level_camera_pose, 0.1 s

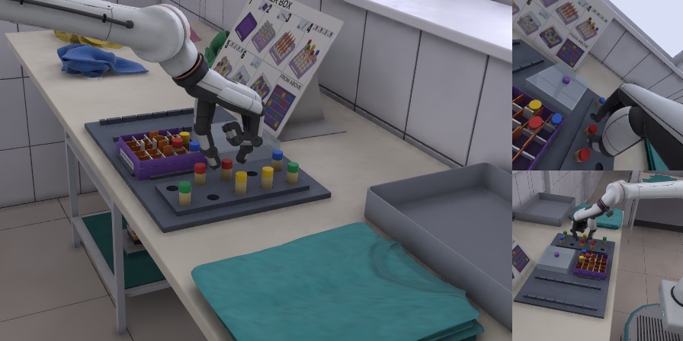R -25 531 1154, 3 100 2, 88 -4 47, 16, tips 21 41 177, 22 95 178, 9 62 105, -14 57 94, -30 56 85. Base. Camera 1460, 2 43 90, 100 -5 0
R494633538503600502588496547016t500500500i500500500m500500500r500500500l500500500 B500500500

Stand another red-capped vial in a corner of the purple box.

R494634539503600502588496547011t500504500i500497500m500500499
